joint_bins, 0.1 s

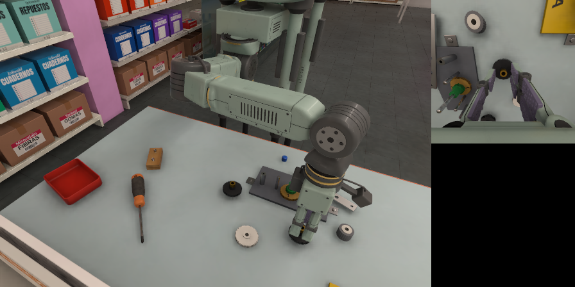R joints -5 105 -88 79 -76 95 -14, 642 415 52, 0 0 -100, 99 14 0, 30. Torso joints 598. Base. Camera 1002 440 520, -64 -45 -63, -57 82 0

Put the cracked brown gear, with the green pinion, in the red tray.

129 133 132 129 132 132 129 134 128 128 128 128
